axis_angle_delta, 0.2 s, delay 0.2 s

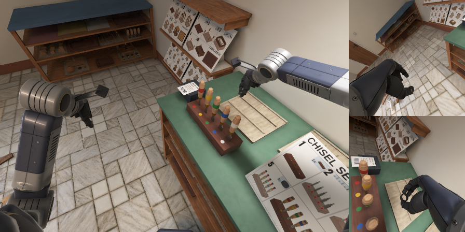R 662 -264 245, 3 9 -100, 96 -28 1, 17, tips 15 31 124, 24 63 125, 6 63 124, -10 43 56, -22 41 51. L 460 309 272, 0 0 -100, -91 -42 0, 17, tips 15 -25 125, 15 -69 126, 6 -43 74, -10 -41 66, -21 -39 59. Base. Camera 112 3 716, 65 3 -76, 4 -100 0

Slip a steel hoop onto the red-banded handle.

right position: 4.8 8.6 1.3; rotation: -0.29 0.02 0.96 8.0; gripper: 0.2; thumb: 0.1 1.0 -0.3; index: -0.1 -0.7 -0.2; middle: 0.0 -0.4 -0.2; ring: 0.0 0.0 0.0; little: 0.0 0.0 0.0
left position: 0.0 0.0 0.0; thumb: 0.0 0.1 0.0; index: 0.0 0.0 0.0; middle: 0.0 0.0 0.0; ring: 0.0 0.0 0.0; little: 0.0 0.0 0.0
base: 0.0 0.0 0.0
